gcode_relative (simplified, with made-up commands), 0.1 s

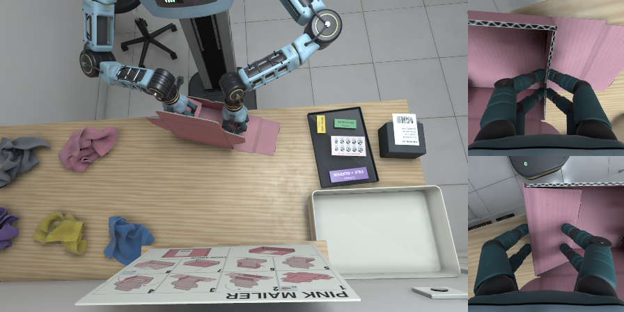R 392 -72 868, 1 4 -100, 28 96 4, 46, tips 18 -31 131, 19 31 131, -19 31 131, -19 -31 131. L 452 123 851, 21 -4 -98, 22 98 1, 0, tips 18 5 129, 19 -7 126, -19 -7 131, -19 5 129. Base. Camera 830 186 1793, -27 -7 -96, 3 100 -9

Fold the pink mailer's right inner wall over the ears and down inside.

T1 G91 G1 X-0.2 Y0.2 Z-1.9 A-3.5 B1.0 C0.2 S45.9
